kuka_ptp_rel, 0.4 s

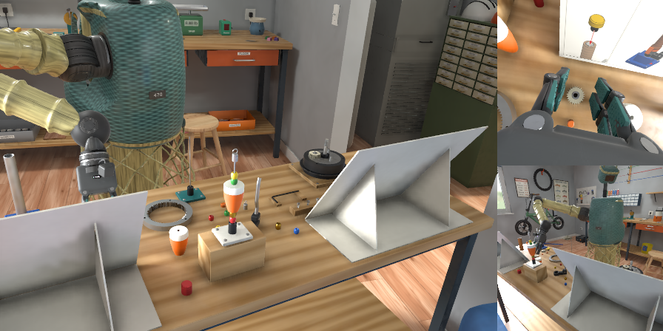R joints 129 62 37 126 57 59 87, 696 -364 57, 53 -14 -83, -25 -97 0, 48. Torso joints 554. Camera 1502 -578 613, -72 54 -44, 58 81 5

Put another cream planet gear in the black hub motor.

PTP_REL {A1 -2.50, A2 -0.87, A3 -0.26, A4 -0.56, A5 -2.55, A6 -0.49, A7 3.18}
